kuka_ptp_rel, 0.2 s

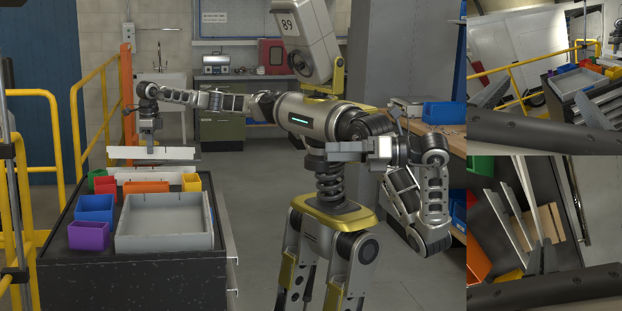R joints 62 79 -48 94 -95 105 45, 395 -474 113, -1 -1 -100, -54 -84 1, 3. L joints -7 37 69 128 118 -85 131, 300 361 286, 75 -66 -7, -63 -66 -41, 110. Torso joints 480. Base. Camera 1042 1211 586, -48 -83 -27, -86 50 0

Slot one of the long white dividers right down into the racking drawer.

R: PTP_REL {A1 2.12, A2 -6.17, A3 0.36, A4 1.43, A5 -1.59, A6 3.29, A7 14.37}
R: GRIP(0.0)
L: PTP_REL {A1 -0.01, A2 -0.02, A3 0.06, A4 0.01, A5 0.04, A6 -0.03, A7 0.00}
